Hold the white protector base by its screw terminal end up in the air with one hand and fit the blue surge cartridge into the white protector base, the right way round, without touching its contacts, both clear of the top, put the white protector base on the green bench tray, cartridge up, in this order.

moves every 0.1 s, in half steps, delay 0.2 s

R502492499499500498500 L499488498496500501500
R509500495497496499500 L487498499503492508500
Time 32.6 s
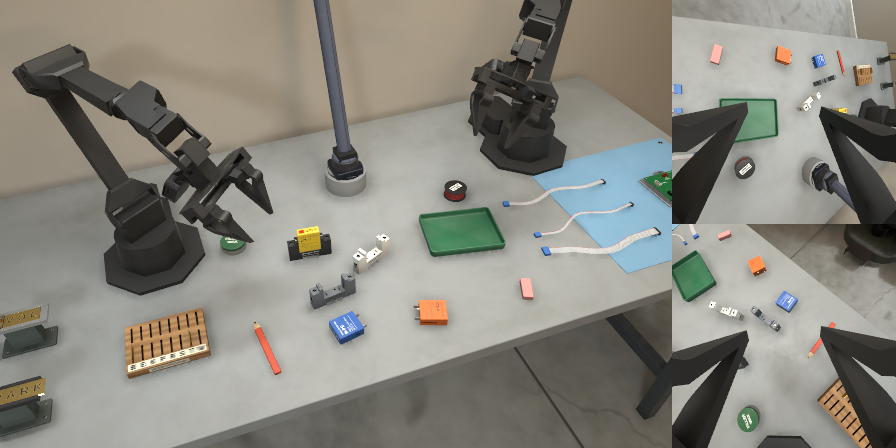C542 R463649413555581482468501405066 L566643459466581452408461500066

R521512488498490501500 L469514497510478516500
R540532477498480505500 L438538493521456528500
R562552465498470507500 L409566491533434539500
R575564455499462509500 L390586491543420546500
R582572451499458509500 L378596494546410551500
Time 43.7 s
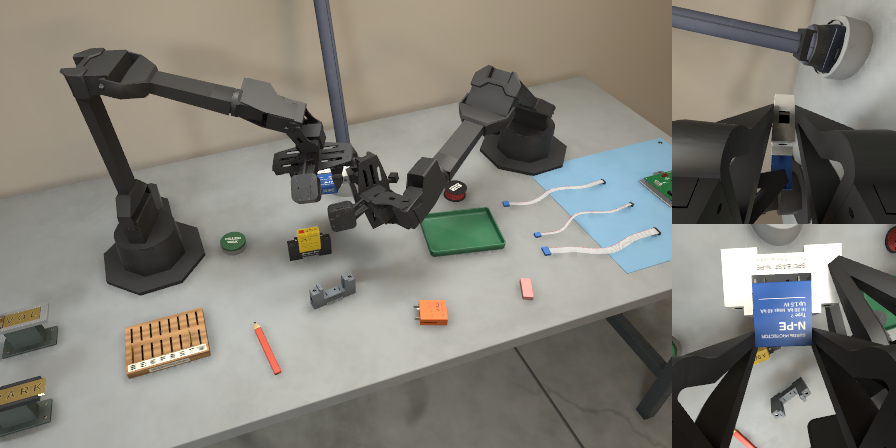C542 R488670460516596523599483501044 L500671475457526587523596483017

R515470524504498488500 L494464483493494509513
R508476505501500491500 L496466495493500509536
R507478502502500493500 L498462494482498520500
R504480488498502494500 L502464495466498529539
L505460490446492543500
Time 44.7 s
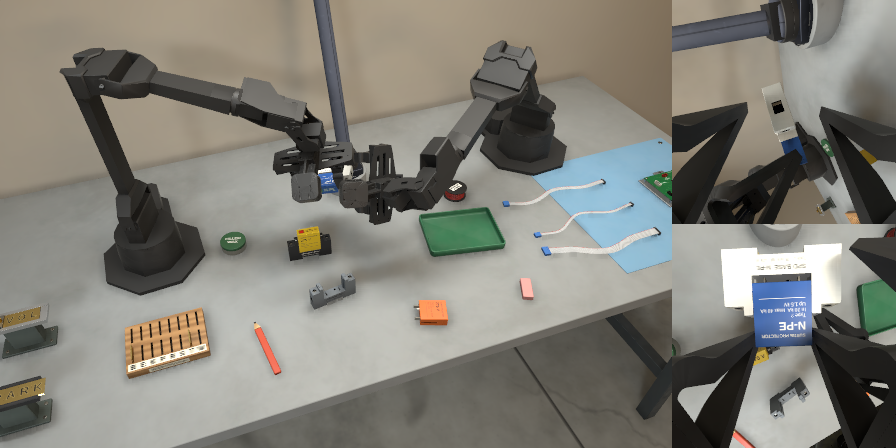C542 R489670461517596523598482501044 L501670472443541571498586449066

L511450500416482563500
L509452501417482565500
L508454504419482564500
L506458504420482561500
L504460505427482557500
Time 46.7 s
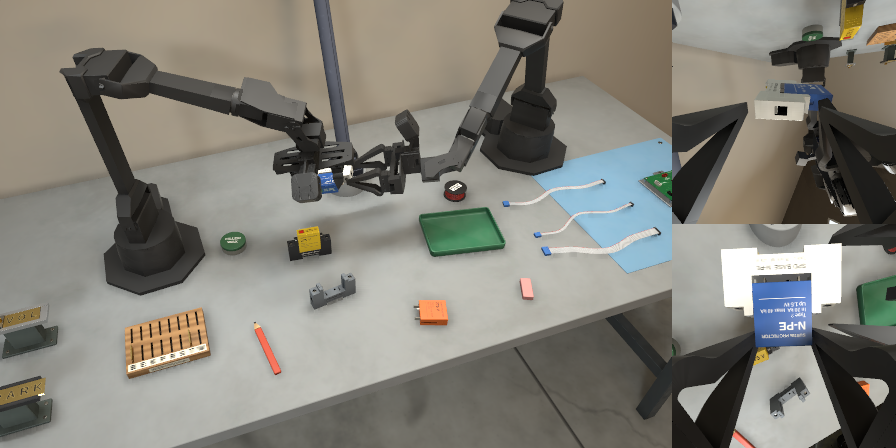C542 R489669460517596523598482501044 L498668475404521518479488403066

hold
L492486495497500503460
L494484496497500503460
L494484496497498503460
L493482494498498505490
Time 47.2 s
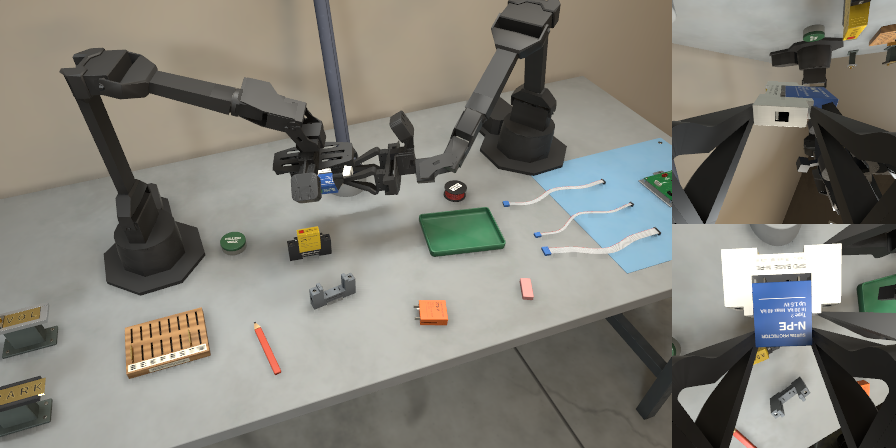C542 R489670460517596523598483501044 L497668475404521519478488403045

L493482494498498505490
L493482494498498505490
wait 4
R513474517505500490500 L497468475494492507500
R518468532508502486500 L501458457493484509500
R524454549508502482500 L507462438496474508500
R527446562510504479500 L512462423498468507500
R524462566515504484500 L511442426488470513500
R521476569523502487500 L509422431479476518500
R523460575520502484500 L511438430490474514500
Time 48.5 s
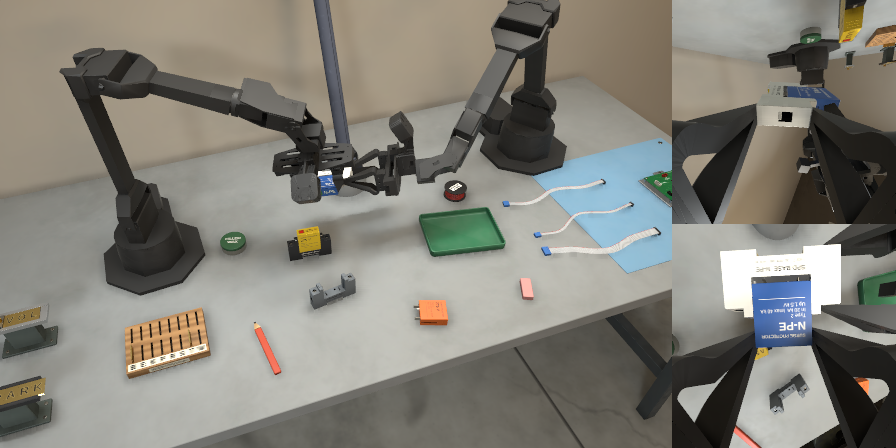C542 R489670459517596521598482501044 L496669474404522517480487403042

R523448575514502480500 L513456431503474509500
R520462572518502485500 L510440435497476514500
R519476570522502490500 L508422440485478518500
R521462573520502484500 L509438437495476515500
R524448576515502482500 L512454434503474509500
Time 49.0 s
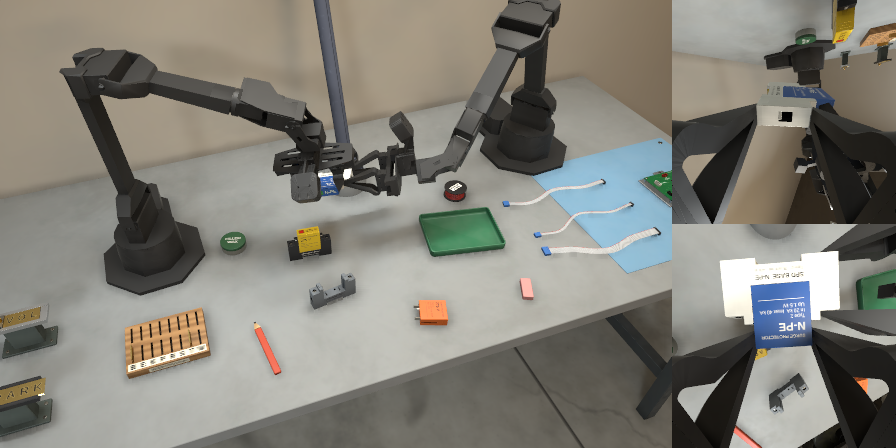C542 R489670459518596520598482501044 L497669473404522515482485403042

R521462573518502485500 L510438435497476514500
R517480570524500491500 L507416438485480518500
R517484570 L505410438482480520500
hold
R518484568523500492500
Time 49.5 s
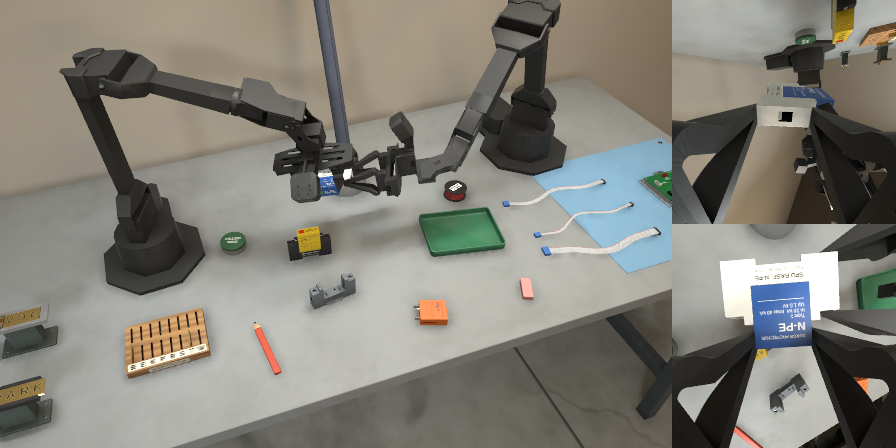C542 R489670459518596520598482500044 L497669474404522515482484403042

hold
R519482563 L506414442486482520500
R517480547511500494500 L503438463497490514500
R515478529503498497500 L499464485507502508500
R506476511499500496500 L499482513512510504500
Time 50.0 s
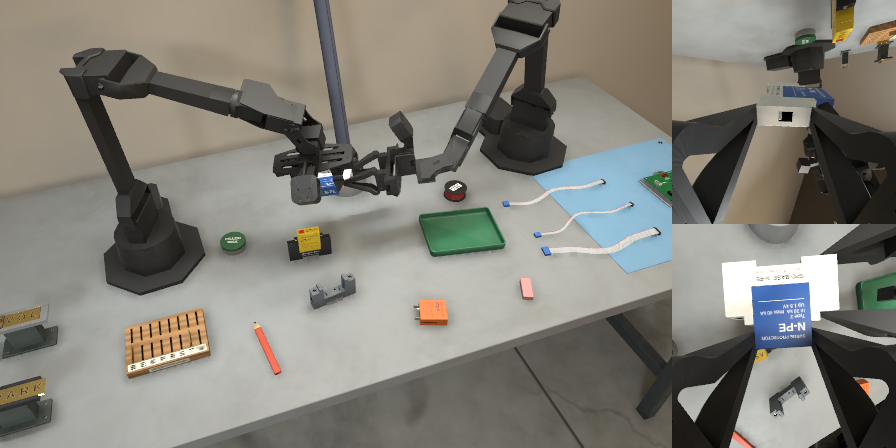C542 R489670460518596523598481500044 L496669474404522515481482403042

R498476494496498495500 L498494530513512500500
R500480496 L497486520505508502500
R506480500497494492500 L496472506500502504500
R509480501 L496468501
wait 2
R509480501499498492500 L497470499498500505514
R509478501502500493500 L501470497496500506524
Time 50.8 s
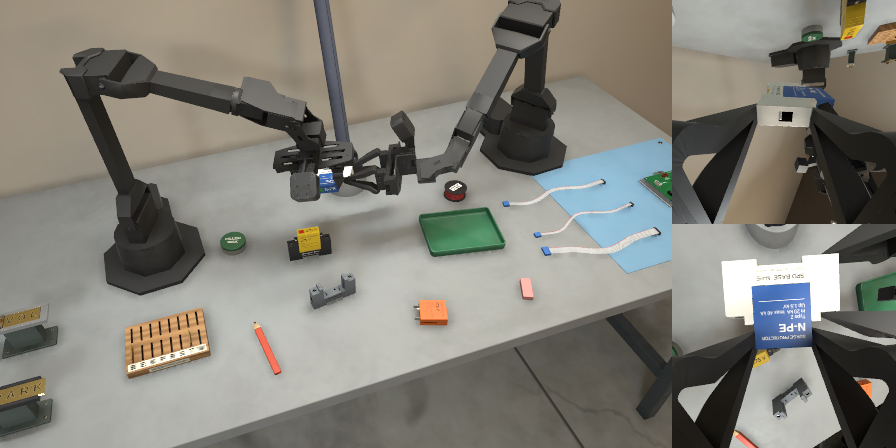C542 R489669461517596523598483498044 L497668475404521519478486403042

L520462491494500507500
R510476503 L543452484492500507500
R511478502502502493500 L561440486
R514478503501502491500 L570424498492502507500
R516478503501500491500 L573402518496506506500
